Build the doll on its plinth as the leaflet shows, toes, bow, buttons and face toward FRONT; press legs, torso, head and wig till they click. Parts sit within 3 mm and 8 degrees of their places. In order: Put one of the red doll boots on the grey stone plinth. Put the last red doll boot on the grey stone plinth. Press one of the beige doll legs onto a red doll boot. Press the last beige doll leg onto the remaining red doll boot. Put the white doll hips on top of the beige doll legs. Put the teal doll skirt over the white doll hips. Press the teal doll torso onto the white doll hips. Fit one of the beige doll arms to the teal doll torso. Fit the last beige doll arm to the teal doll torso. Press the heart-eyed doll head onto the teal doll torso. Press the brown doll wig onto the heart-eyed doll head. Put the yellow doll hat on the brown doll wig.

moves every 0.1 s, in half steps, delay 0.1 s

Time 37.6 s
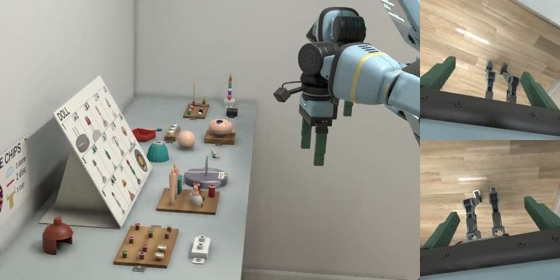C517 R593609701501600500493500600110e594569777 L560613610500600499492501600110e612573556

hold
R500494500e487518494 L500494500e493514497
R500478500e467540484 L502478501e483528496
R500462500499500502500e459544475 L500462500e479528501
R500452500e465532470 L500450500e479514507
R500448500e473520466 L500448500499500502500e483502509
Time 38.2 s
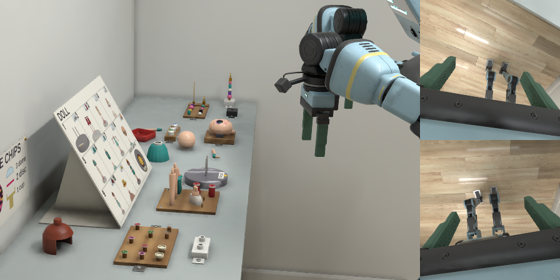C517 R594603701500600500492500600110e588575774 L560607610499600499492501600110e609577556

R500454500e484504472 L502456501e487498510
R498468499e498486486 L500468500501500498500e490500513
R498484499e503486500
R500498500 L497502500
R500504500501502498500
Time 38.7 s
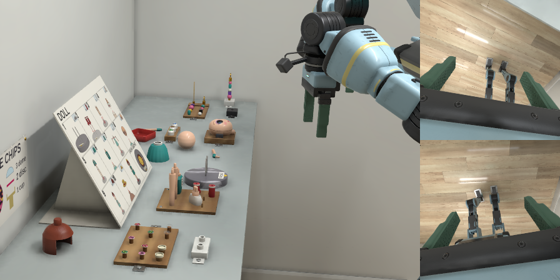C517 R593594701500600500492500600110e585575769 L560598610499600500492500600110e606576558

L500498500
hold
hold
L504510508500496500460
L506524518500490500460e505490497
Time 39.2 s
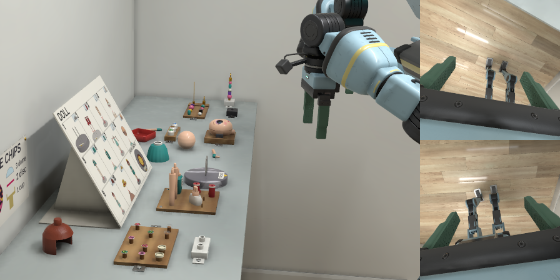C517 R593594701501600500493500600110e585575769 L560599610499600500491500600108e606577558

L511544532500482500460e507486495
L516558544500474500460e503484500
L522578553500468497460e495496506
L523580562500464500468
L524590563501462498500
